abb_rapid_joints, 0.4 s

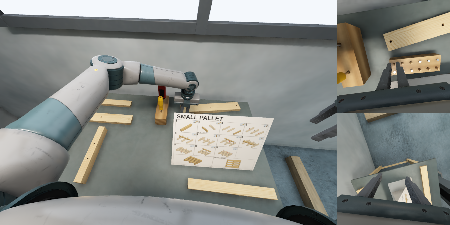R joints 109 90 -107 117 -89 92 -38, 423 -543 278, 0 0 -100, -91 40 0, 76. L joints 79 6 -105 80 81 -72 77, 600 -49 65, 0 1 -100, 0 -100 -1, 16. Torso joints 770. Base. Head 5 54. Camera 128 3 725, 59 5 -81, 9 -100 0
T_ROB_R: MoveAbsJ [109.4,89.7,-107.1,117.3,-89.1,91.7,-38.5], vmax, fine, tool0;
T_ROB_R: g_MoveTo 76.4;
T_ROB_L: MoveAbsJ [79.0,6.2,-105.3,79.8,81.4,-72.2,76.5], vmax, fine, tool0;
T_ROB_L: g_MoveTo 15.5;
Set_torso [769.7];
Set_base [0.0,0.0,0.0];
Set_head [5.0,53.8];

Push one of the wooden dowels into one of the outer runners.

T_ROB_R: MoveAbsJ [109.3,89.7,-107.2,117.3,-89.2,91.5,-38.5], vmax, fine, tool0;
T_ROB_L: MoveAbsJ [78.1,5.7,-106.6,78.6,81.0,-70.6,76.3], vmax, fine, tool0;
Set_torso [771.0];
Set_base [0.1,-0.1,0.0];
